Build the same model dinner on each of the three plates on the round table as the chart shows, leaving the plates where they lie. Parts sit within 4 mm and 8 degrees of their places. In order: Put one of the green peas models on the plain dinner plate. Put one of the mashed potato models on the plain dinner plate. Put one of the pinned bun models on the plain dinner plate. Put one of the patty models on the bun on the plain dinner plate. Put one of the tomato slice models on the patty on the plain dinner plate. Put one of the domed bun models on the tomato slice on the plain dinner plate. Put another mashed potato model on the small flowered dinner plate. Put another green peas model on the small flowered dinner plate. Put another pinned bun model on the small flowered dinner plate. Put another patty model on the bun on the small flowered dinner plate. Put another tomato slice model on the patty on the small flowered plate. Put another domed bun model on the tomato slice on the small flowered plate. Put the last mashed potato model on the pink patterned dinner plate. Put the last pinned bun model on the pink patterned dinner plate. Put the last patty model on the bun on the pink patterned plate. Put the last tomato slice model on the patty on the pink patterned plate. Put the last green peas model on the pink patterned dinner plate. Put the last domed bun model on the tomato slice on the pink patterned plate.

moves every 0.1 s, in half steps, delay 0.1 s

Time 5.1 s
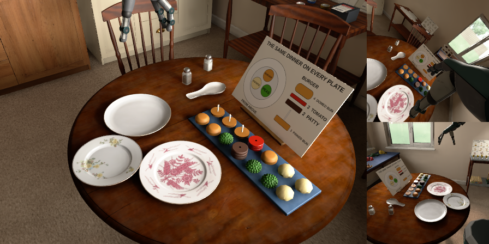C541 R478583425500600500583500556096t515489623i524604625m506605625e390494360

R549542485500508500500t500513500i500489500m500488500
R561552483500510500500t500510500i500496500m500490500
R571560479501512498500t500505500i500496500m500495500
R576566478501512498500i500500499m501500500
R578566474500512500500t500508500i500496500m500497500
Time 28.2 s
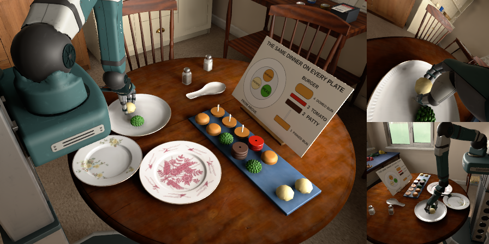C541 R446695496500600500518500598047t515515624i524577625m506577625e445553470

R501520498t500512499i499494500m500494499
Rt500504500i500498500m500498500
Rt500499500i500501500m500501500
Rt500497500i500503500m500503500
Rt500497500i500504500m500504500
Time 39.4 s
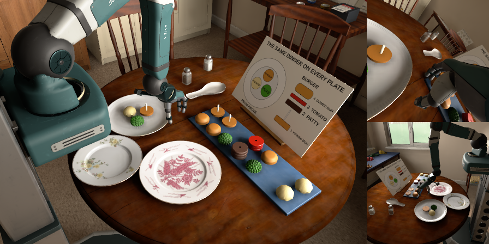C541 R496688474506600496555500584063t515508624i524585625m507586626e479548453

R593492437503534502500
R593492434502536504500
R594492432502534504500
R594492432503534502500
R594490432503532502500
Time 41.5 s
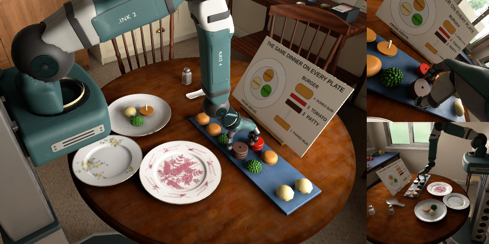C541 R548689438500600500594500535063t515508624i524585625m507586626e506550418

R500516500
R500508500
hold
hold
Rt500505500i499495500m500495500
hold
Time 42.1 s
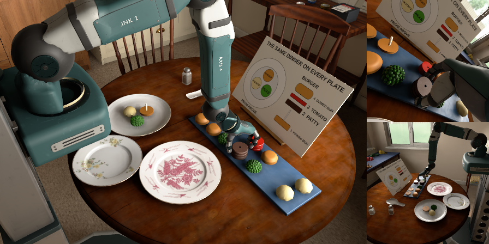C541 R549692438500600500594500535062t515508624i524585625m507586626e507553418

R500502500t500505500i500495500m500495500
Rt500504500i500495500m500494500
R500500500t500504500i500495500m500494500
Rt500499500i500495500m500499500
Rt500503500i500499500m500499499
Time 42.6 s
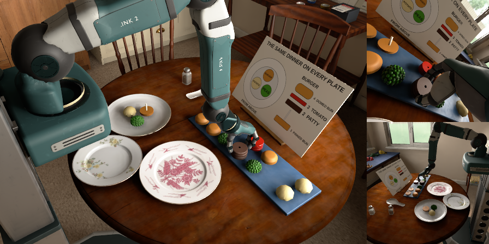C541 R549693438500600500594500535051t515512625i524578626m506578626e508553418

Rt501509499i500498499m500496498
Rt501516498i499496499m500493498
Rt501516498i499494499
Ri499492499m500492498
hold
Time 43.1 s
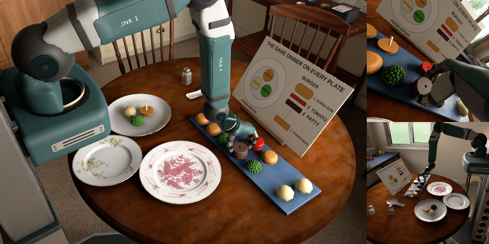C541 R549693438500600500594500535049t515514624i524578625m506578625e508553418

Rt500515498
Rm500492499
hold
R497492501
R496480502500498500500
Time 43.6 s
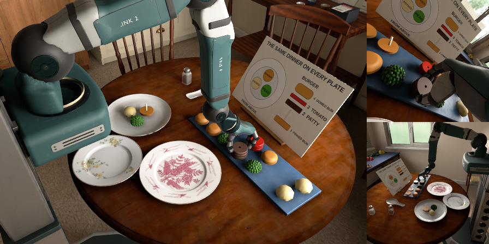C541 R548692438500600500594500535048t515514624i524577625m507578625e508553418

R486474512500496500500
R469474526500492500500
R448478541499486502500
R431484554499482502500
R421488562500478500500
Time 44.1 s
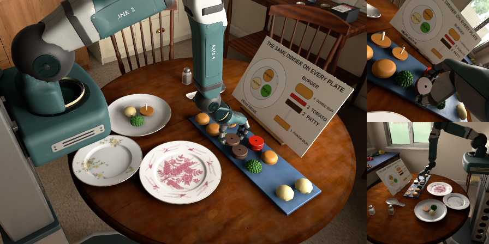C541 R540686445500600500590500543048t515514624i524577625m507578625e504547422

R415492566500476500500
R413494567500476500500
R412496569502476501500
R412498569502474501500
R412500569500472500500
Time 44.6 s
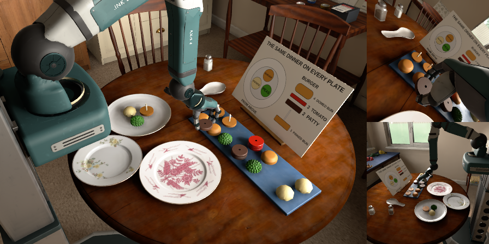C541 R517684461500600500579500562048t515514624i524577625m507578625e494544436

R412502569500472500500
R410502570502472501500
R410500570502472501500
R410500570499472502500
R412500569499472502500
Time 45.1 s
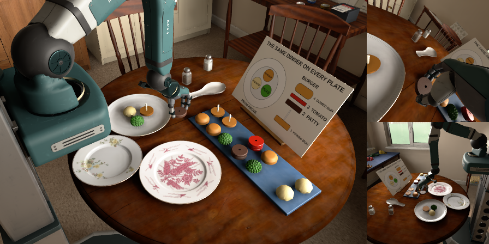C541 R494685479501600500560500580048t515514624i524577625m507578625e480544451

R413500567502474501500
R419500561502476501500
R429500553500478500500
R445500542500484500500
R459500529502490501500
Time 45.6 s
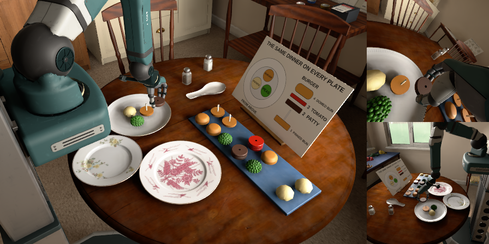C541 R474685495501600500540500592048t515514624i524577625m507578625e464544460

R475500518502494501500
R488500509
hold
hold
hold
R492500498500498500500
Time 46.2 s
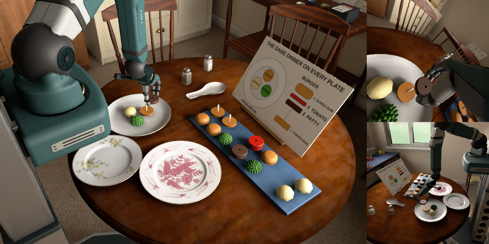C541 R470685498500600500536500593048t515514624i524577625m507578625e460545462

R481502496500496500500
R479504497500496500500
R479504497500496500500
R481506496500496500500
R484510495500496500500
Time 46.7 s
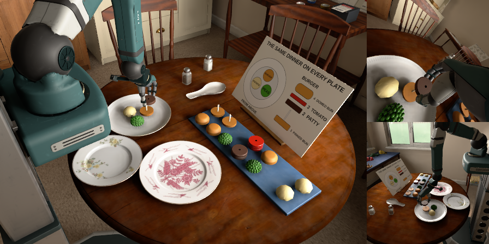C541 R466686498500600500534500594048t515514624i524577625m507578625e457545464

R488514497
R496516500
R500510500
hold
hold
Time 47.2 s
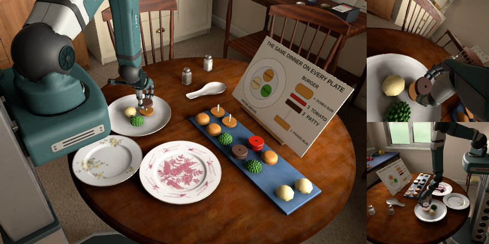C541 R463689497500600500532500595048t515514624i524577625m507578625e457548465

R500510500
R500520500
R500526500
R500526500
R501522498
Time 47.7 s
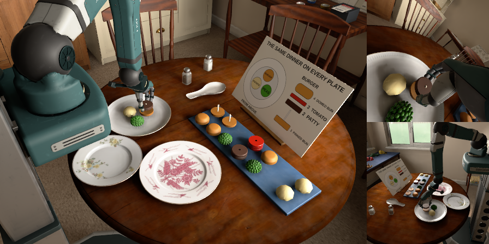C541 R463693497500600500532500595048t515514624i524577625m507578625e457552466

R501516498t501511499i500495500m500494499
R500510500t500504500i500498500m500498500
Rt500499500i500501500m500501500
Rt500497500i500503500m500503500
Rt500496500i500505500m500504500
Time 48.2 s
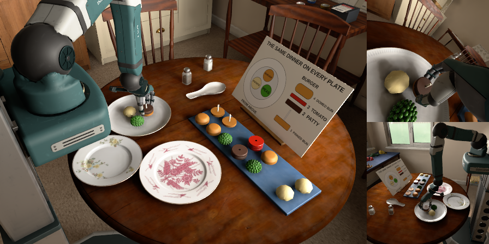C541 R463696497500600500532500595051t515512624i524578625m507579626e457556467

hold
Rt500499500m500503500
hold
hold
Ri500501500
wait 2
R501486498
R501472498
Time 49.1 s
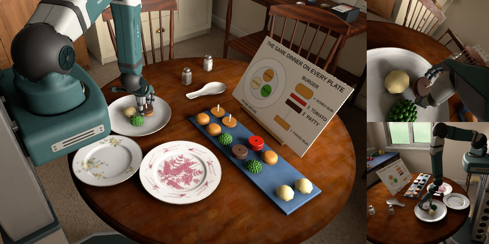C541 R463696497500600500532500595058t515510624i524583625m507584626e457556467

R510466494500502500500
R522470487500506500500t500498500i500502500m500502500
R542482481500512500500
R560494473500516500500
R576498462500522500500
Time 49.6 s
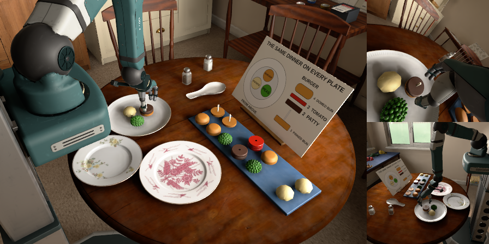C541 R468689495500600500536499593061t515509624i524585625m507585626e460549464

R589498455500526500500
R596496452500526500500
R599494452498526499500
R599492452498526499500
R599490452500526500500
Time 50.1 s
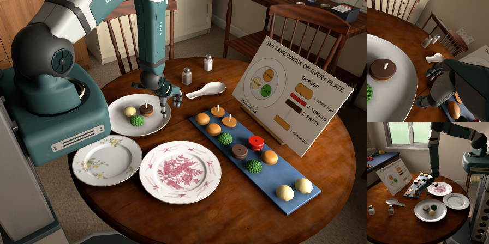C541 R491689484500600500557500582062t515508624i524585625m507585626e476548455

R599492452500526500500
R600496450500526500500
R598498449500524500500
R597496451498522499500
R597496451498522499500
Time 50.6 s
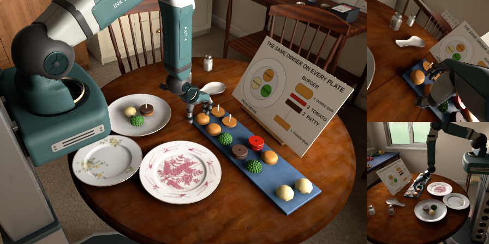C541 R517687471499600500575500566062t515508624i524585625m507585626e490547442

R600496450501522498500
R600496450501522498500
R597498451500520500500
R594500451498518499500
R590500454498516499500
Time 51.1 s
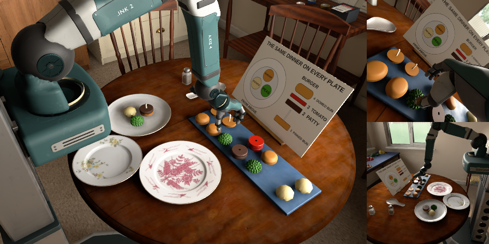C541 R543686459499600500587500550062t515508624i524585625m507585626e500548430

R580500459500514500500
R567502465501512498500
R549502473501508498500
R532502482
R518500490500502500500
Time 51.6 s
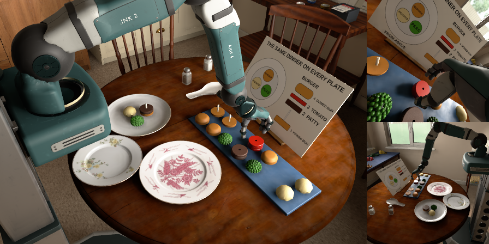C541 R562687449500600500592500539062t515508624i524585625m507585626e506553421

hold
hold
hold
R500510500
R500522500
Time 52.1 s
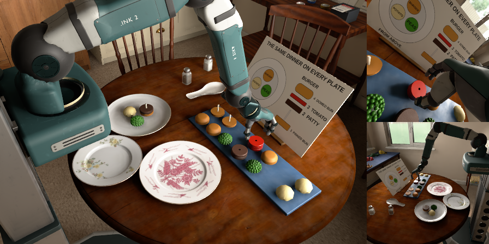C541 R564687448500600500593500538062t515508624i524585625m507585626e507553420

R502528501
R502526501
R500522500
R500516500
R498510499
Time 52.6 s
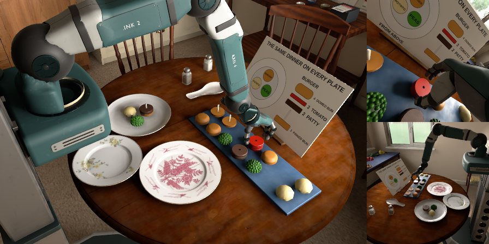C541 R565693448500600500592500538062t515508624i524585625m507585626e508559421

hold
hold
Rt500505500i500495500m500495500
hold
Rt500505500i500495500m500495500
Rt500504500i500495500m500495500
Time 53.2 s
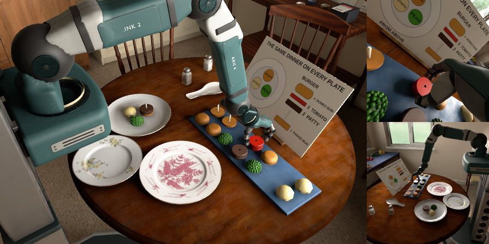C541 R565694448500600500592500538055t515511624i524582625m507582626e508560421

Rt500504500i500495500m500494500
Rt500504500i500495500m500494500
Rt500499500i500499500m500499500
Rt500506500i499498500m500498499
Rt501512498i499496499m499495498
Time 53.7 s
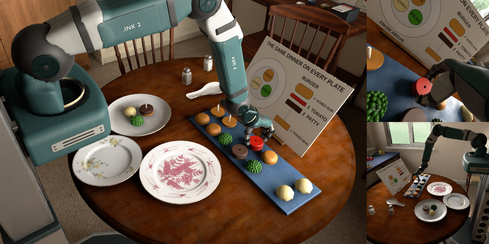C541 R565694448500600500592500538049t515513625i524577626m507577626e508560421

Rt501517498i499494499m499493498
Rt501515498
Rt501515498i499492499m500491498
Rt500515498
hold
hold
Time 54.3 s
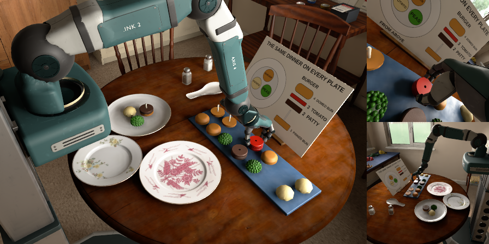C541 R565694448500600500592500538046t515515624i524576625m506577625e508560421

R497488501
R491474504500498500500
R473470514500494500500
R455472525500492500500
R436476534500488500500
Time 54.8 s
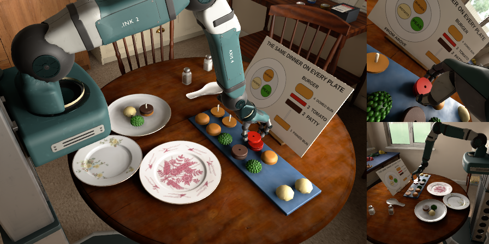C541 R561689450500600500591500541046t515515624i524576625m506577625e507556422

R421478544500486500500
R411484547500482500500
R408490550500482500500
R407496551500480500500
R407498551499480502500
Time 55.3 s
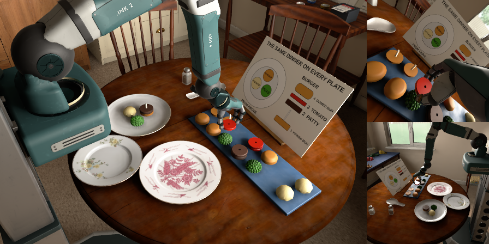C541 R539685462501600500584499554046t515515624i524576625m506577625e499547431

R406500553499478502500
R406500553500478500500
R404500552502478501500
R404500552502478501500
R406500553500476500500
